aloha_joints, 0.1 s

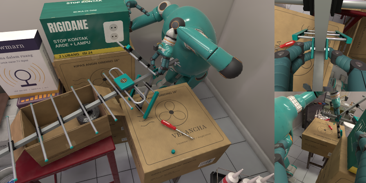R joints 73 32 13 123 117 -93 67, 330 -61 364, -25 93 -27, 91 32 26, 126, tips 0 -75 146, 12 74 147, -12 74 147. L joints -21 100 81 134 -85 101 -24, 357 393 270, 45 22 -86, 33 -94 -7, 20, tips 0 17 144, 12 -19 146, -12 -19 146. Torso joints 415. Camera 611 1052 865, -16 -66 -73, -97 24 0
[-0.364, 1.739, 1.417, 2.346, -1.484, 1.767, -0.427, 0.16, 0.000, 0.017, 0.144, 0.012, -0.019, 0.146, -0.012, -0.019, 0.146, 1.267, 0.554, 0.230, 2.148, 2.047, -1.629, 1.172, 1.00, 0.000, -0.075, 0.146, 0.012, 0.074, 0.147, -0.012, 0.074, 0.147, 0.415]

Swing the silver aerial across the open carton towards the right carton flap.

[-0.362, 1.739, 1.415, 2.338, -1.480, 1.768, -0.435, 0.04, 0.000, -0.010, 0.130, 0.012, 0.005, 0.136, -0.012, 0.005, 0.135, 1.269, 0.555, 0.231, 2.149, 2.048, -1.629, 1.174, 1.00, 0.000, -0.075, 0.146, 0.012, 0.074, 0.147, -0.012, 0.074, 0.147, 0.415]
